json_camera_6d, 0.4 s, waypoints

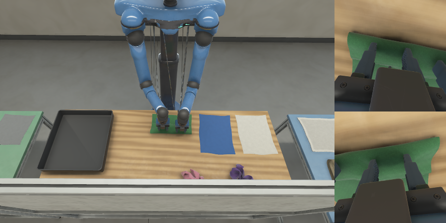R -31 128 1371, 0 53 85, -100 -1 0, 50. L 103 142 1363, -1 54 84, -100 -1 -1, 50. Base. Camera 1278, 1 -54 -84
{"right": {"position": [-0.031, 0.128, 1.371], "rotation": [-0.012, 0.846, -0.533, -1.000, -0.013, 0.002], "gripper": 0.050}, "left": {"position": [0.103, 0.142, 1.363], "rotation": [-0.006, 0.843, -0.537, -1.000, -0.011, -0.006], "gripper": 0.050}, "base": [0.000, 0.000, 0.000]}

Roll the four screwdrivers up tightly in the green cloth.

{"right": {"position": [-0.031, 0.135, 1.379], "rotation": [-0.013, 0.845, -0.535, -1.000, -0.013, 0.003], "gripper": 0.050}, "left": {"position": [0.103, 0.149, 1.370], "rotation": [-0.006, 0.842, -0.539, -1.000, -0.011, -0.006], "gripper": 0.050}, "base": [0.000, 0.000, 0.000]}
